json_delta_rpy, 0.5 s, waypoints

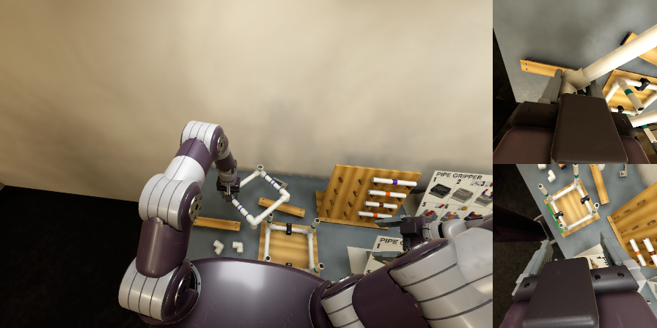R 265 -354 389, 17 51 -84, 95 -32 0, 94. L 468 145 179, 0 2 -100, 3 -100 -2, 48. Base. Camera 18 8 988, 62 8 -78, 13 -99 0

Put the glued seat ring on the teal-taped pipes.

{"right": {"position": {"x": -0.1, "y": -0.1, "z": 0.1}}, "left": {"position": {"x": -47.4, "y": -136.9, "z": 53.2}, "rotation": {"roll": -0.6, "pitch": 0.1, "yaw": -33.7}, "grip": 0.41}}
